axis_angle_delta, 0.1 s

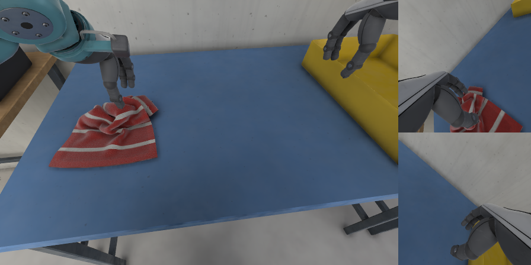R 562 -281 215, 0 0 -100, 100 0 0, 50, tips 15 14 124, 21 80 126, 4 79 125. L 531 159 163, 0 0 -100, -100 0 0, 51, tips 15 -13 125, 21 -80 125, 4 -80 125. Base. Head 0 50. Camera 213 1 407, 64 0 -77, 0 -100 0

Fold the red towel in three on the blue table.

right position: 0.0 -0.1 0.0; rotation: 0.13 -0.97 -0.23 0.2; gripper: 5.0; thumb: 0.0 -0.1 0.0; middle: 0.0 0.0 0.0
left position: 0.0 -0.1 0.0; rotation: 0.90 0.38 -0.21 0.1; gripper: 5.2; thumb: 0.0 0.0 0.0; index: 0.0 0.0 0.0; middle: 0.0 0.0 0.0
base: -0.8 1.7 4.9
